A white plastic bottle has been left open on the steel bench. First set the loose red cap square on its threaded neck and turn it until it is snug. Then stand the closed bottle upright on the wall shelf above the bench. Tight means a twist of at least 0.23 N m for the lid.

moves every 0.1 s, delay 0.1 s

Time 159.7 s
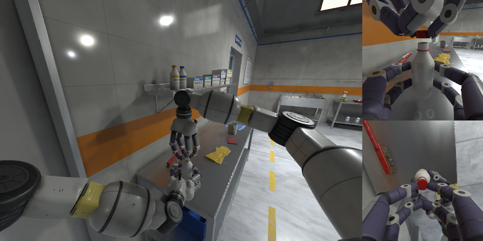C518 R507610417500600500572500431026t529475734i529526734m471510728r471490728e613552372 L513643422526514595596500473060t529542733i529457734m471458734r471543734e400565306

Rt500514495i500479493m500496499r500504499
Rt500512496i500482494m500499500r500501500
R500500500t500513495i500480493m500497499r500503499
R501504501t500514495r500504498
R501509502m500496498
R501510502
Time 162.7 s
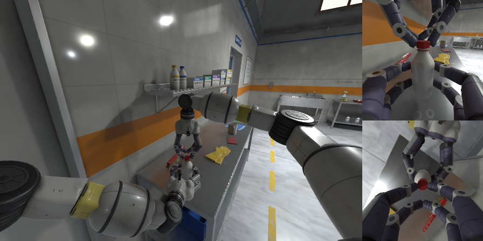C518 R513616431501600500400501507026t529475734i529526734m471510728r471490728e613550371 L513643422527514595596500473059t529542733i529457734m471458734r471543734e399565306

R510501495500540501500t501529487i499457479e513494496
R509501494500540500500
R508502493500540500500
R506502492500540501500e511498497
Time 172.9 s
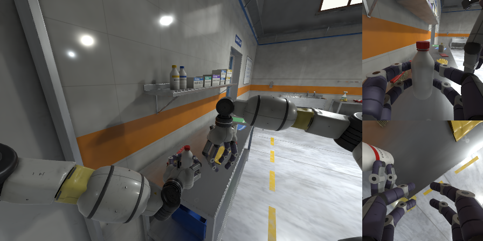C518 R559621407499600501594500533045t530465735i529535735m471535735r471466735e660548351 L512621420528514595596500471059t529542734i529457734m471458734r471543734e395550303

R532542492e526520484 L498433496501502500500
R528539494e522515485 L499433496
R522531496 L498434496501502500500
R516523496 L497432496
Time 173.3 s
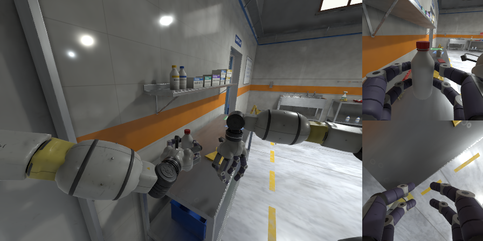C518 R573638404500600500594500533045t530465735i529535735m471535735r471466735e672557343 L511593418531515594595500469059t529542734i529457734m471458734r471543734e391529295

R510514497 L497434496500502499500
R505506499 L496434497e492461475
R501502499 L496434497501502500500
L494433499501502500500
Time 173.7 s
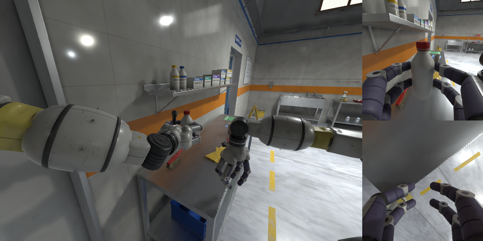C518 R576644403500600500594500533045t530465735i529535735m471535735r471466735e676560340 L510565416533515593594500466059t529542734i529457734m471458734r471543734e388510285

L493433500501502500500
L491435501501502500500
L489435503501502500500e498469470
L487435504501502499500
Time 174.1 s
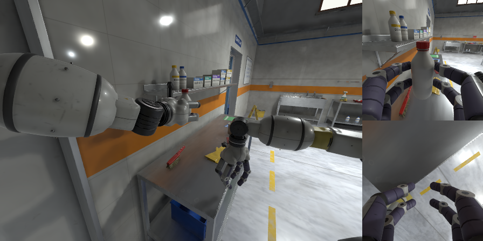C518 R576644403500600500594500533045t530465735i529535735m471535735r471466735e676560341 L507537417536515592593500463059t529542734i529457734m471458734r471543734e387493272

L485436506501502499500
L484440508501502500500e519462464
L484447509e531460462
L486459507501500500500e530469470
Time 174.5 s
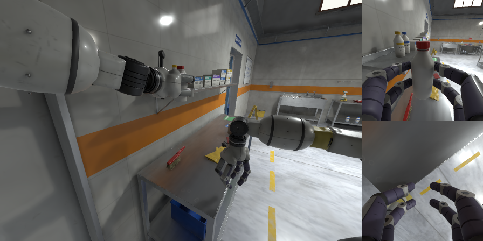C518 R576644403500600500594500533045t530465735i529535735m471535735r471466735e676560340 L501511420540514591591500460059t529542734i529457734m471458734r471543734e391478257

L487469507501500500500e523480480
L490481505e512491490
L494489503e506496496
L499495501e502499499
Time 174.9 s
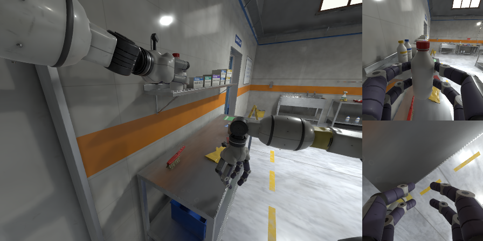C518 R576644403500600500594500533045t530465735i529535735m471535735r471466735e676560340 L496499422541515590591500458059t529542734i529457734m471458734r471543734e401469248

Le501500501
hold
L499499500
hold
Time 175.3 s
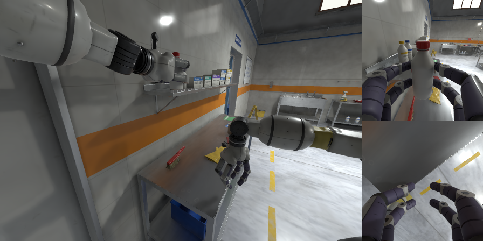C518 R576644403500600500594500533045t530465735i529535735m471535735r471466735e676560340 L496498423540514590591500459059t529542734i529457734m471458734r471543734e401468247

hold
hold
Le506497497
Le512494495
Le513494494
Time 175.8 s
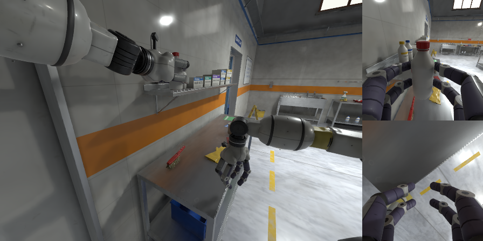C518 R576644403500600500594500533045t530465735i529535735m471535735r471466735e676560340 L496498423540514590591500459059t529542734i529457734m471458734r471543734e402468247

Le513494494
Le514494494
Le513494494
Le513495495
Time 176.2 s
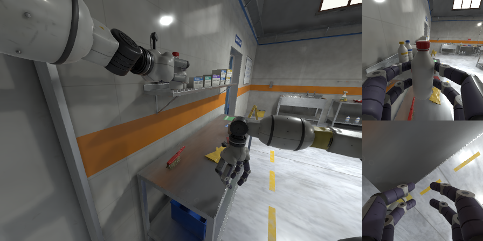C518 R576644403500600500594500533045t530465735i529535735m471535735r471466735e676560340 L496498423541514590591500459059t529542734i529457734m471458734r471543734e407466245

Le513495495
hold
Le512496495
Le514495494
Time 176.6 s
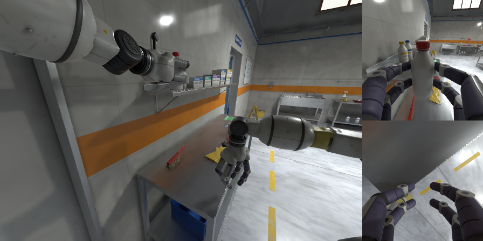C518 R576644403500600500594500533045t530465735i529535735m471535735r471466735e676560340 L496498423541514590591500459059t529542734i529457734m471458734r471543734e410464243

Le513496495
L499499500500499500500e513496495
Le513497495
L500499500e513497495
